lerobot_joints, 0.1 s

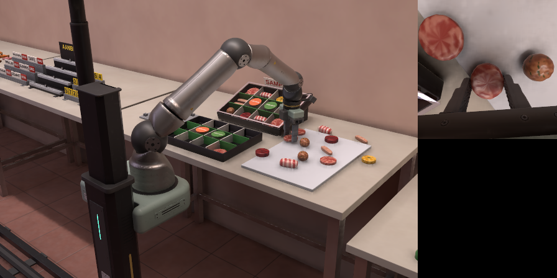R joints 29 46 26 82 -22 58 27, 629 -137 32, 0 0 -100, -43 -90 0, 49. Torso joints 487. Base. Camera -831 -1109 762, 66 64 -39, 69 -72 -3
{"j1.pos": 29.2, "j2.pos": 45.8, "j3.pos": 25.8, "j4.pos": 81.5, "j5.pos": -21.9, "j6.pos": 57.8, "j7.pos": 26.9, "grip.pos": 45, "t1.pos": 487.2, "forward.pos": 0.0, "left.pos": 0.0, "turn_left.pos": 0.0}

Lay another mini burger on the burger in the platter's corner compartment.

{"j1.pos": 29.6, "j2.pos": 44.1, "j3.pos": 26.4, "j4.pos": 80.8, "j5.pos": -20.8, "j6.pos": 60.2, "j7.pos": 26.1, "grip.pos": 42, "t1.pos": 487.3, "forward.pos": 0.0, "left.pos": 0.0, "turn_left.pos": 0.0}
